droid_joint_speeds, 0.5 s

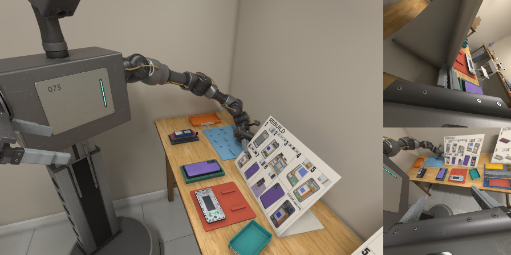R joints 81 60 -34 140 -65 30 -69, 368 -168 470, 10 81 -57, 99 -14 -3, 110. L joints 22 69 -48 54 -29 63 -115, 478 576 87, 58 -73 -36, -54 -68 50, 3. Torso joints 796. Base. Camera 805 -266 719, -54 67 -51, 77 64 2

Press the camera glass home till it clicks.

[0.00, 0.00, 0.00, 0.00, 0.00, 0.00, 0.00, 0.00, 0.00, 0.01, 0.00, 0.02, -0.01, -0.02, 0.00, 0.70, 0.000, 0.000, 0.000, 0.000]
